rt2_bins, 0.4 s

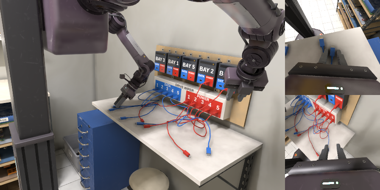R 453 -393 241, 44 43 -79, 71 -71 0, 27. L 367 238 18, -61 21 -77, 33 95 0, 30. Base. Camera -198 -737 453, 58 75 -31, 80 -59 5

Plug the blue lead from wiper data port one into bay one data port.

0 128 128 128 128 128 128 193 127 128 126 129 129 128 186 128 128 128
